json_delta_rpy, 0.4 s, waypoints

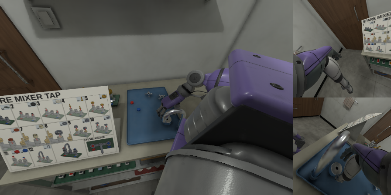R 188 -405 65, 0 0 -100, 72 70 0, 56, tips 15 11 124, 24 83 126, 6 82 126, -10 40 66. L 401 291 319, 0 0 -100, -100 0 0, 96, tips 15 12 123, 21 -106 124, 4 -106 125, -13 -107 122. Base. Head -60 43. Camera 124 -72 482, 37 -64 -68, -86 -51 0

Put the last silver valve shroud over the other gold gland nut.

{"right": {"position": {"x": -0.4, "y": 2.5, "z": -36.4}, "rotation": {"roll": -0.1, "pitch": 0.1, "yaw": 0.3}, "thumb": {"thumb_x": -0.4, "thumb_y": 0.3, "thumb_z": 0.0}, "index": {"index_x": 0.0, "index_y": 0.2, "index_z": 0.0}, "middle": {"middle_x": 0.0, "middle_y": 0.1, "middle_z": 0.0}, "ring": {"ring_x": 0.0, "ring_y": -0.3, "ring_z": -0.5}}, "left": {"position": {"x": 0.3, "y": 0.2, "z": 0.4}}, "head": {"pan": 0.1, "tilt": 0.0}}
